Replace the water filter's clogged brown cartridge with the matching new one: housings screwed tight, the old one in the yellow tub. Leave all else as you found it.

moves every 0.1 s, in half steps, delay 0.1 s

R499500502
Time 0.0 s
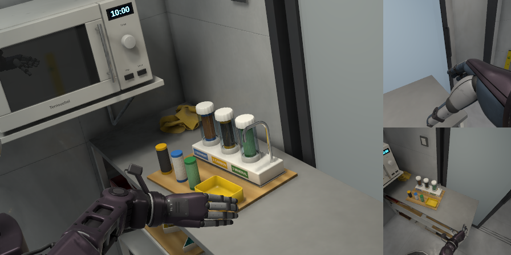C524 R482647483542562567590481461080t513490603i518589604m503590605r489590602l476588586e425618399

R499496502
R499490502e501492498
R499480502e501482498
R499470502e501470498
R499460502e501462498
R497450501e499454497
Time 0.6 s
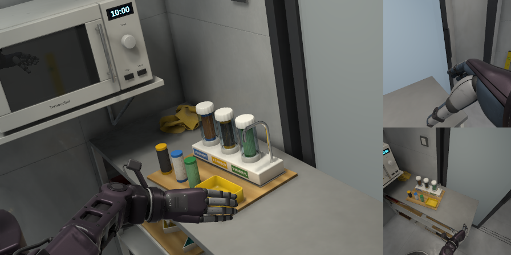C524 R482643483542562567590481461080t513490603i518589604m503590605r489590602l476588586e424613399

R497442501e496450499
R499440502e494450498
R499446502e498452499
R499450502e501452498
R499450504e501452498
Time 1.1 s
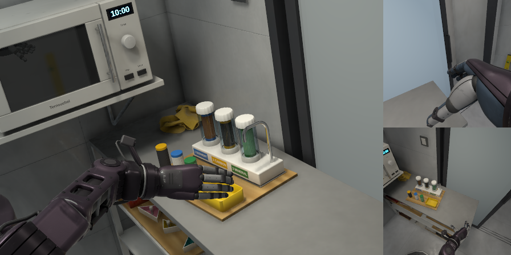C524 R482629483542562567590481461080t513490603i518589604m503590605r489590602l476588586e424600399

R499452504e501454498
R499456504e501456498
R497454501e501456498
R497452501e499454497
R499452502e501454498
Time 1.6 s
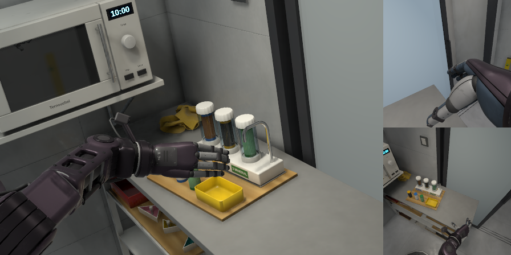C524 R482619483542562567590481461080t513490603i518589604m503590605r489590602l476588586e424589399

R499452502e501454498
R499452502e501454498
R499450502e499454497
R499454502e501456498
R499454502e501456498
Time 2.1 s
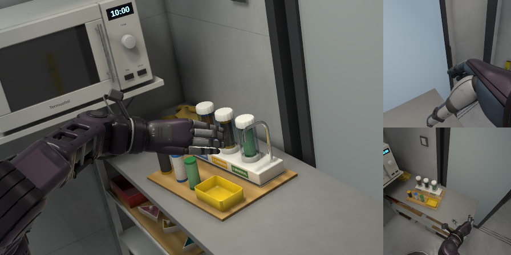C524 R482607483542562567590481461080t513490603i518589604m503590605r489590602l476588586e424577399

R499456504e501456498
R499456504e501456498
R499454504e501456498
R497454501e501456498
R497452501e501456498
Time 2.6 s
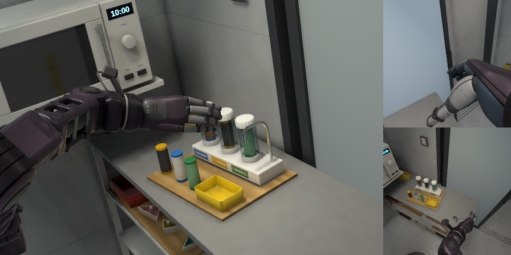C524 R482595483542562567590481461080t513490603i518589604m503590605r489590602l476588586e424566399

R499452502e501456498
R499456502e501456498
R499464502e505460497
R499474502e505468497
R499486502e504484499
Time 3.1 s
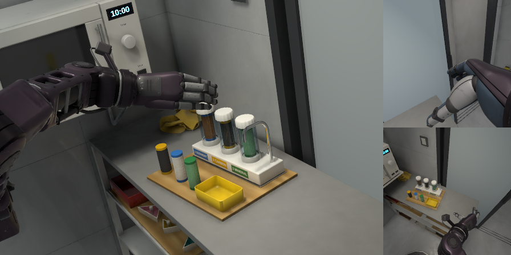C524 R482586483542562567590481461080t513490603i518589604m503590605r489590602l476588586e424556399

hold
hold
hold
hold
R497502501506500506500
R496510501516500516500e496510488
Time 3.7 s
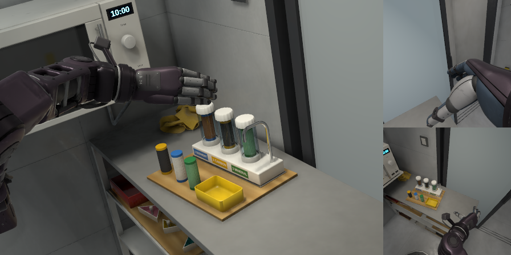C524 R482585483541562567590483461080t513490603i518589604m503590605r489590602l476588586e425556399

R492518499528500530500e492516480
R487524500541500541500e489522475
R484522503556500554500e490534467
R480518508573502564500e489544463
R479502514587504573500e490552461
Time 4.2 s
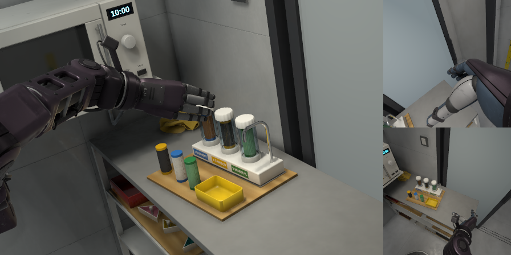C524 R478590484522543588588531463080t513490603i518589604m503590605r489590602l476588586e423562393

R482484515604504581500e492560461
R491462514617506585500e496566463
R507440504628508591500e501572466
R529426489639512597500e508580471
R556422466644516599500e515584480
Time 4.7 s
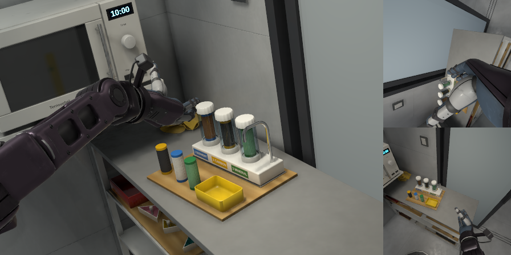C524 R477579485521471593545588517080t513490603i518589604m503590605r489590602l476588586e422577384

R582436443646520599500e521586486
R603462425646524599500e528584497
R617498415641528602500e532576504
R619540415631530600500e536564512
R614576424619534599500
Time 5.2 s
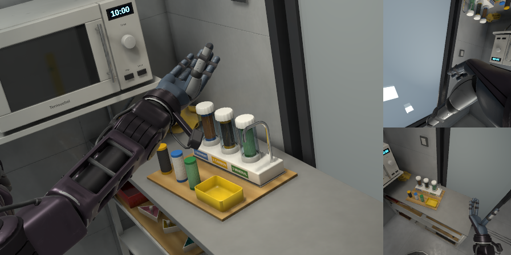C524 R501569466578440517500527596080t513490603i518589604m503590605r489590602l476588586e429596384

R598606440604536594500
R575628458587536588500e542544527
R553636473573536583500
R530626487556534571500e535520527
R513614498542530563500e530512525
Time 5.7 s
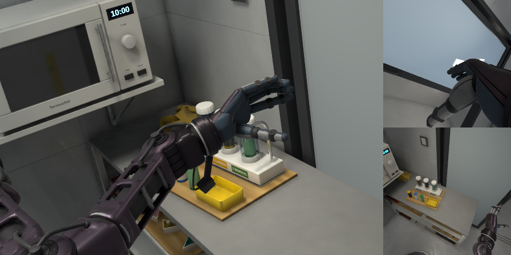C524 R522602453592523467539461583080t513490603i518589604m503590605r489590602l476588586e438606391

R501592503532526551500e525504521
R494572504522520541500e520502517
R492548504514512528500e511506512
R495522503506506515500e506502506
R497508503
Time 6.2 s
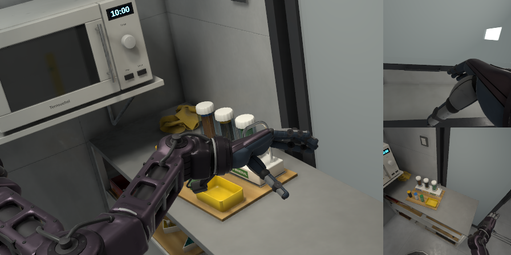C524 R522619453575554462562463569080t513490603i518589604m503590605r489590602l476588586e442607394

hold
R497498501500500500500
R497498501
hold
B502500504
B505501512
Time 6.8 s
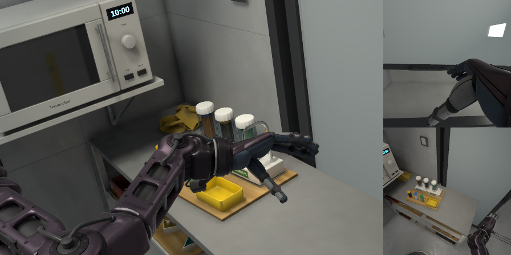C524 R522619453574555462562463569080t513490603i518589604m503590605r489590602l476588586e443607395

B510502522
B514503531
B518503540
B521504548
B525505557
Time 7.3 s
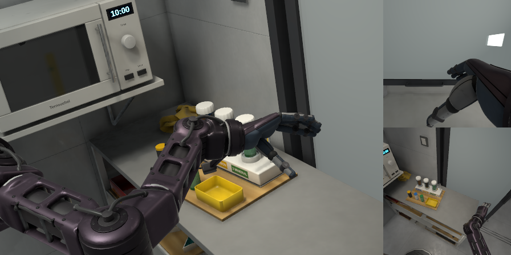C524 R529619479578555471553463576080t513490603i518589604m503590605r489590602l476588586e458607412

B528506563
B530507569
B532508574
B535508579
B536508581
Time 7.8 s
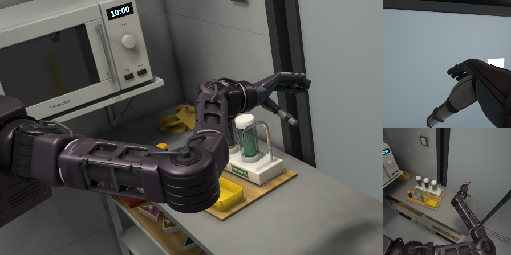C524 R535619536583555493532463587080t513490603i518589604m503590605r489590602l476588586e483607453

B536509582
B536509583
B536509584
B535508581
B535508581
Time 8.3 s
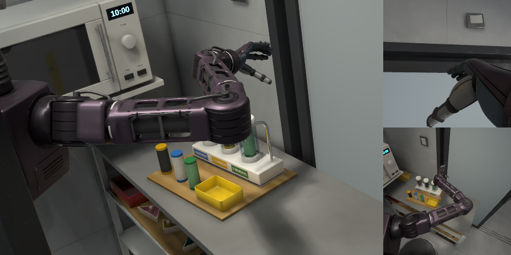C524 R520619608581555520502463593080t513490603i518589604m503590605r489590602l476588586e498607507

B534508577
B531507571
B528506564
B526505558
B523505551
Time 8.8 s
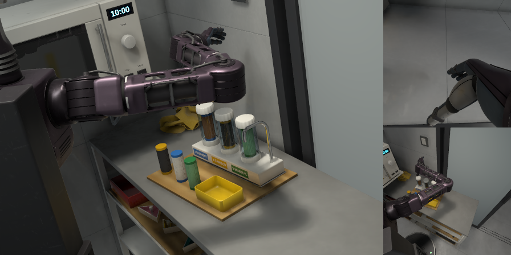C524 R497619653574555538481463591080t513490603i518589604m503590605r489590602l476588586e498607554

B519504543
B515503535
B511502525
B507501516
hold
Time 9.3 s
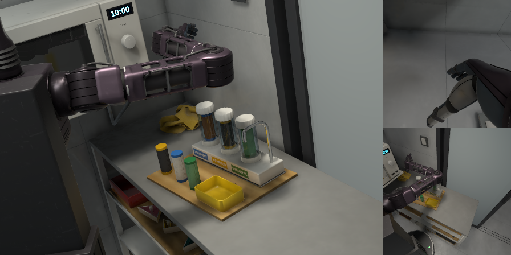C524 R481619673570555546470464588080t513490603i518589604m503590605r489590602l476588586e493607575

hold
hold
hold
hold
hold
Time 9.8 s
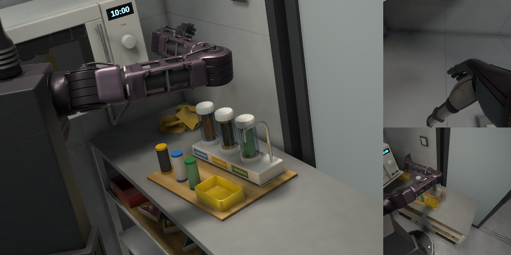C524 R481619673569555546470463588080t513490603i518589604m503590605r489590602l476588586e493607575

R496506488498502506500t500505501i500495501m500495500r500495500l500497502
R492516474496506513500
R485530451492512523500i500494501m500495500r500495500l500497502
R480542432489518532500t500505500i500496500m500495500r500495500l500496502
R477552418485520539500t500506501m500499500
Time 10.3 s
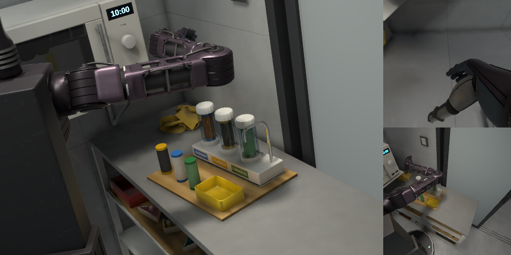C524 R478626663563568538484464592072t513497604i518581606m503583605r490582602l476583588e494606572

R478554415484522543500t500515501i500493501m500497500
R478556415484522543500t500505501i500498500
R481554424485522544500t500497499i500501500
R489550446484522543500
R500542475483522545500
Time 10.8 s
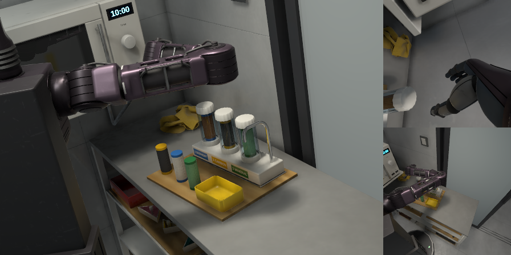C524 R474639646541589520509474596067t513500605i518580606m503581605r490581602l476582589e496601562

R513534506484522543500
R522528528485522544500t500499500
R525524538486522542500
R523522537487520540500
R518516529490514530500
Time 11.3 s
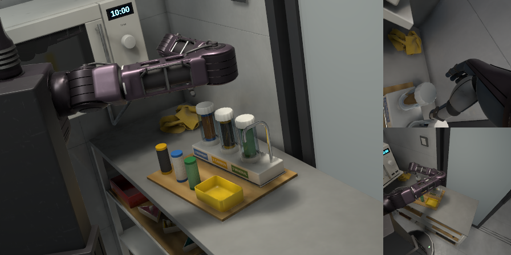C524 R477646651510599503532494594070t513498604i518580606m503581605r490581602l476582589e495603566

R511510518493510521500
R504504508
hold
hold
R498498499500500500500
hold
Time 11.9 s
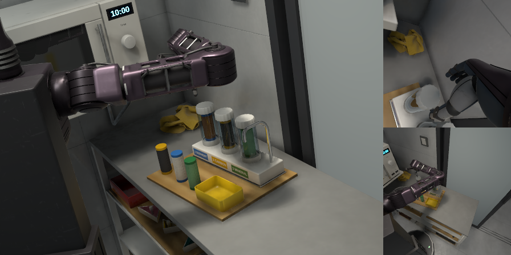C524 R479648653500600500537500593070t512498604i518580606m503581605r490581602l476582589e495605568

hold
hold
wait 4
R497512501500512500500
R499528502500526500500
R499548504500544500500
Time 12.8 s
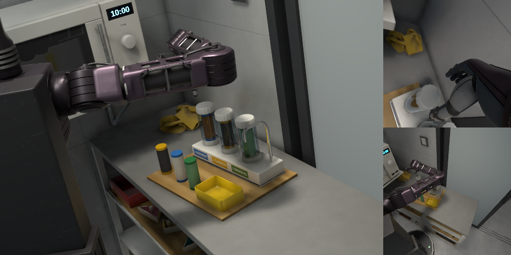C524 R479651653500600500546500589070t512498604i518580606m503581605r490581602l476582589e495606569

R501562504501558498500
R501556504501556498500
R499542504501546498500e487518538
R497530503500536500500e490490537
R497526501500534500500e491468539
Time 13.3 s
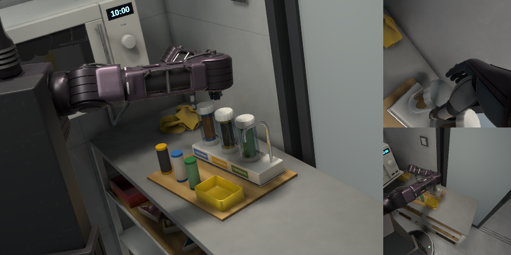C524 R479662654500600500575500566070t513498604i518580606m503581605r490581602l476582589e492610578

R498524499500534500500
R501518498500530500500
R499512497500520500500e493468527
hold
R499500497
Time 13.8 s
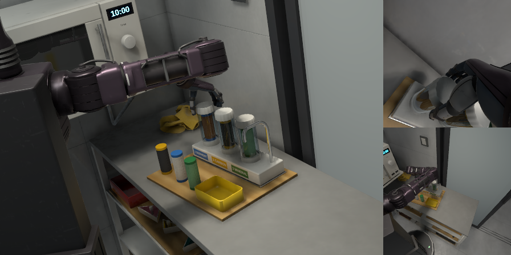C524 R479666655500600501587500549070t512498604i518580606m503581605r490581602l476582589e490603585

hold
hold
hold
Rt500507500i500495500m500494500r500494500l500497501
Rt500513500i500489500m500488500r500488500l501492503
Rm500488500r500488500l501492502
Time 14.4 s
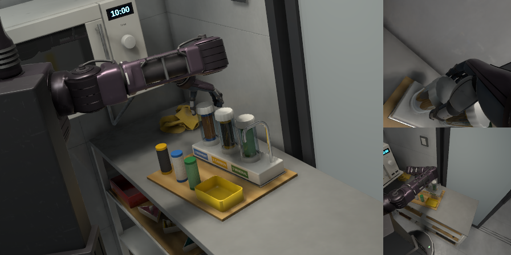C524 R480666654500600500587500549058t513504604i518575606m503575605r490575602l477578590e490603584

R498498499t500501500i500497500m500495500r500495500l500491501
Rt500501500r500496500l500494500
Rt501514499i500495499m500497499r500497500l500496500
Rt502528496i500487499m500493499
Rt502537492i500483498m500491498
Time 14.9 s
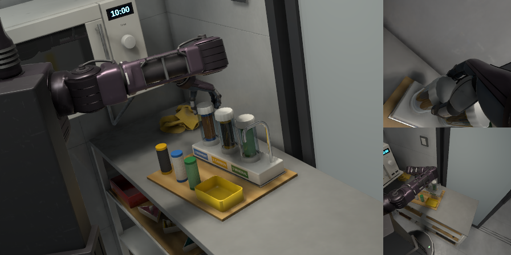C524 R479666654500600500587500550051t513506604i518570605m503570605r490567602l477569591e490603584

R498498499500494500500t502535492i499484498
R500498500500458500500t502533493i499483498m500489498r500497500l500497500
R500498500498418499500t502529494i499484498
R498498499500392500500t499525496i500487499m501491499r500498500
R498498499500386500500t494521497i501489499m502494499
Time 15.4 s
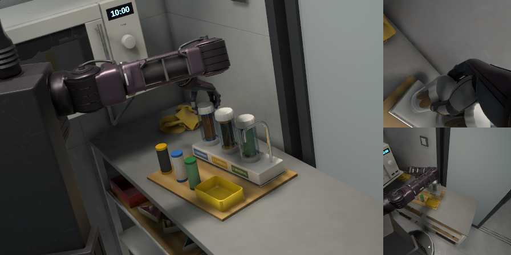C524 R479666654500600499566501575049t518508605i517570605m502569605r490564602l477566592e493603576

R496498499502392501500t491517498i501491499m502495499
R496498499500398500500t493514498i501492499
R499498497500404500500
R501498498502408501500t499515498m500492499r500498499
R501498498501410503500t500518498i499490500r500497499
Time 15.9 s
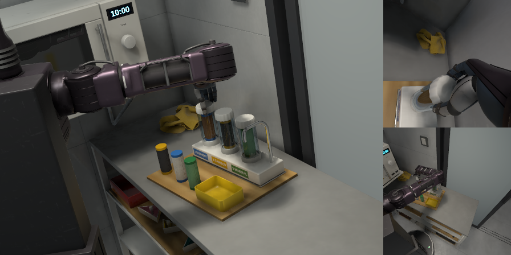C524 R479666654501600499481501598051t512508604i519571605m504571605r490564602l477565592e495603569

R500498500500406500500i499489500m500491499
R498498499500402500500t499519498i499488499
R498498499501396503500t499521497i499487499e484504568
R498498499501392503500
R497496501501408503500
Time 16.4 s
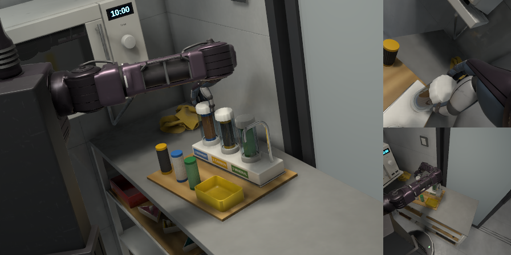C524 R479665654500600499421501561050t512508604i518571605m503571605r489564602l477565592e492604580

R497496501500434500500
R497498501500456500500
R497498501500466500500
R497498501500468500500e482496536
R496498501500468500500e480484540
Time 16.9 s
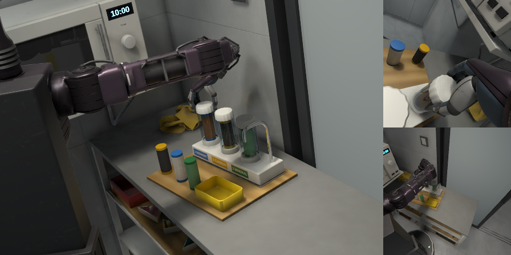C524 R479665654500600500401500516050t513508604i518571605m503571605r489563602l477565592e487605591

R496498501500468500500e477468545
R497498501501476498500
Rt499520498i499489499
Re492494510
hold
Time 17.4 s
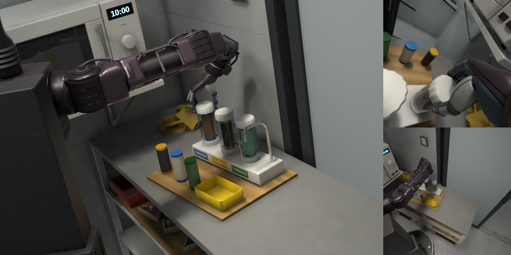C524 R479665654500600500400500500050t513507605i518570605m503570605r489563602l477565592e484601597

hold
Rt498524496i499487498m501491498
Rt499516498i499491499m501494499r500499500
Rt500504500i500498500m500499500r500499500
R497498501500502500500t500498500i500502500m500502500r500502500l500502500
Rt500496500i500504500m500504500r500504500l500504500
R498498499500514500500t499494500i500506500m500506500r500509500l500507500
R499500497500550500500i500505500r500512500l500511499
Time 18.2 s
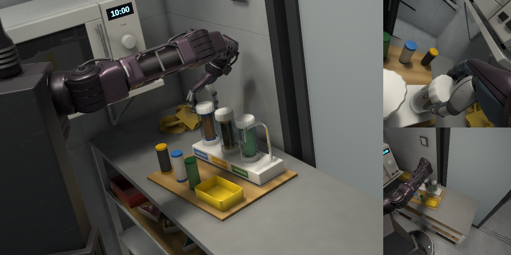C524 R479665654500600500400500503059t513503605i518575605m504575605r489567602l477570592e484601597

R499498497500584500500t499498500r500510500e547502416
R499498496500606500500
R499496497503610499500i499500500
R496498499503606499500
R496498499502598501500
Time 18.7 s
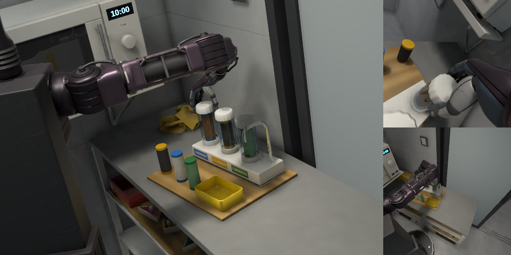C524 R480665654501600499426501567064t512501605i518578605m503577605r489577602l477578590e493601576

R496498499500592500500
R496498499500588500500
R496498501500588500500
R497498501502588501500
R499498502503590499500
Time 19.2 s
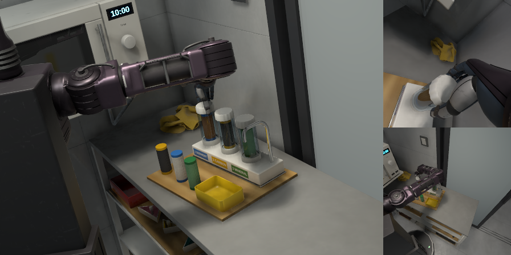C524 R479665654500600499498501600063t512501605i517577605m503577605r489577602l477578590e495601569

R499500502503596499500
R499498502503606499500
R499498502503612499500
R499498502501614498500
R498500499501588498500
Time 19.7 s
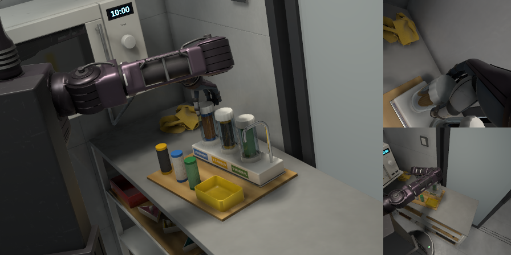C524 R479665654500600500568500574063t512501605i517577605m503577605r489577602l477578590e492600580

R498500499500550500500
R498498499500516500500
hold
hold
R498500499t500507500i500493500m500495500r500494500l500495501
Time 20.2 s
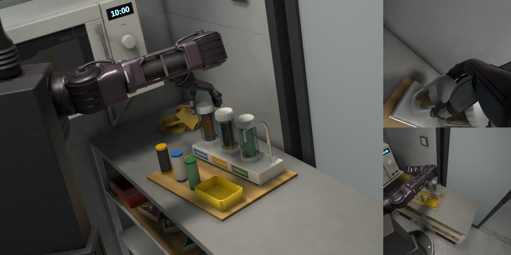C524 R479665654500600500587500549063t512501605i517577605m503577605r489577602l477578590e490600585

R498500499500498500500t500510500i500490500
R498500499500496500500t500504500i500495500m500495500r500494500l500494501
Rt500498500i501500500m500495500r500495500l500496500
R499498497498496499500t501500500m500500499r500495500l500496500
R499498497500490500500t500507500i500496500m500499500
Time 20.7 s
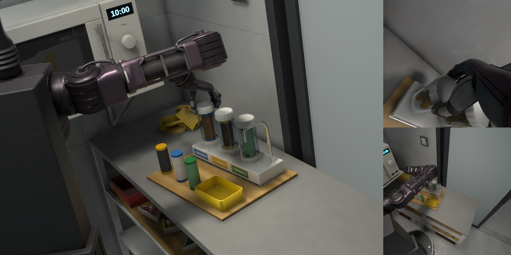C524 R479665654500600500586500551055t513505605i518572605m504571605r489568602l477570592e490600585

R498498499500460500500t500513500i500493500m500498500e511498466
R498498499500424500500t500516499i500491500m500496500
R498498499500398500500
R499500497499390502500t501516498i500491499m500496499r500499500l500499500
R498500499499394502500m500495499
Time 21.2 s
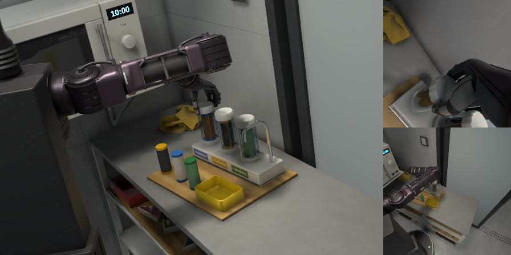C524 R479665654500600499550501586051t513508605i518571606m503571605r489567602l477569592e494601573

R498500499500402500500i499490499l500499500
R498498499502408501500t500514499
R500498500502412501500
R500498500500414500500
R500498500500410500500
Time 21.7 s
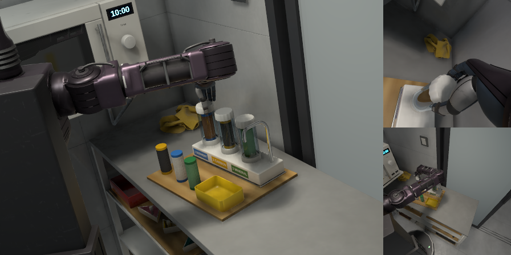C524 R479665654500600499469501595051t514508605i517572605m503571605r489566602l477568592e495602569

R497498501500404500500
R497498501499398502500t498514499
R497498501500390500500
R496498501499404502500
R496498499499430502500t496514499
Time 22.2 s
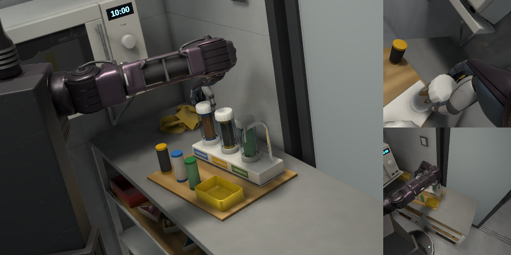C524 R479665654501600500413501549051t515508605i517572605m503571605r489566602l477568592e490603584

R496498499500454500500e481500544
R496498499500464500500
R496498499500466500500
R497498501498466499500
R494500500498466499500e477484543
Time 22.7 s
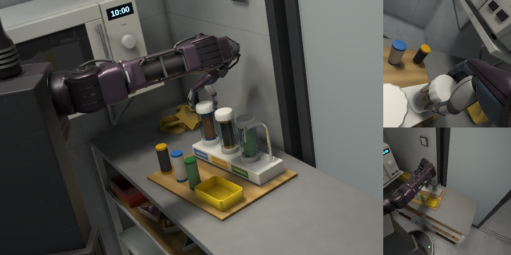C524 R479665654499600501401499515051t513508605i518571605m503571605r489566602l477568592e486604593

R496498501498472499500
hold
R498498499
hold
hold
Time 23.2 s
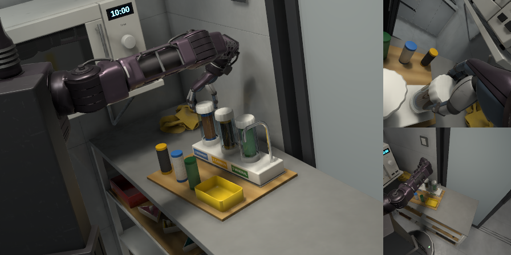C524 R479665654500600500400500500051t513508605i518571605m503571605r489566602l477568592e484601597

Rt498512499i500492500m500497500
Rt499505500i500497500m500499500e497492503
R497498501499502497500t500499500i500501500m500501500r500501500l500501500
R496498499499510497500t500497500i500503500m500503500r500503500l500503500
R496500499498542499500t500495500i500504500m500504500r500505500l500505500
R497500497498576499500m500504500e543504422
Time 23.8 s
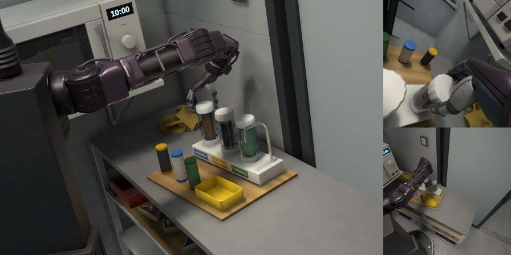C524 R479665654500600500400501510057t513504605i518574605m503574605r489569602l477571592e485600595

R499498496500602500500t500498500i500503500m500503500r500504500l500503500
R499496496503610499500r500507500l500504499
R497496497503608499500
R494498498500600500500t500499500
R496498501500594500500
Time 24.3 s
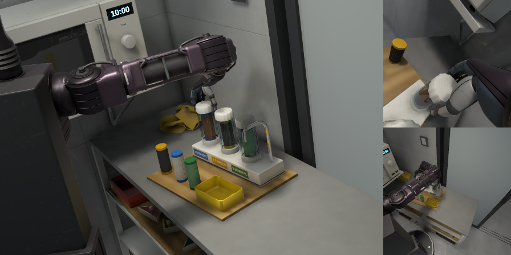C524 R480665654501600499435501576062t513502605i518577605m503577605r489576602l477576591e494601574

R496500499502588501500
R496500499502586501500
R496498499502588501500
R497498501500592500500
R499498502501600498500
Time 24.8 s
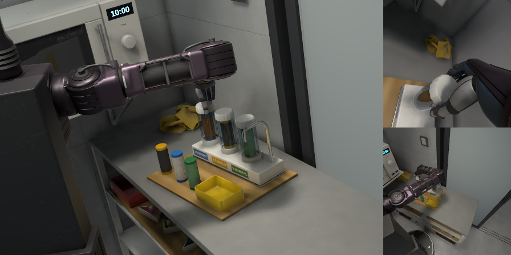C524 R479665653500600499510501599063t513501605i518577605m503577605r489577602l477576591e495602569

R499498504501608498500
R499498502503612499500
R499498502503614499500
R500498500501594498500
R500498500499554497500
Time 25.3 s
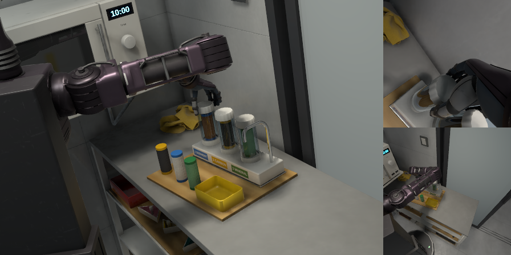C524 R479665654499600500579500562063t513501605i518577605m503577605r489577602l477576591e491600583

hold
R499500497
hold
Rt500504500i500495500m500495500r500494500l500495501
R498498499500498500500t500510500l500493501
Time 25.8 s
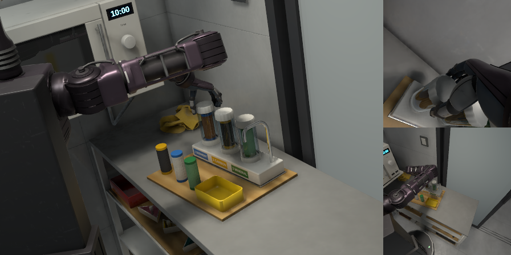C524 R479665654500600500587500550063t513501605i518577605m503577605r489577602l477576591e490600585

Ri500495500m500495500r500495500
R498498499500496500500t500502500i500495500m500495500r500495500
Ri500498500m500499500l500499500
R498500499500496500500t500506500i499496500m500499500
R498498499500490500500t500513499i499494500m500498499
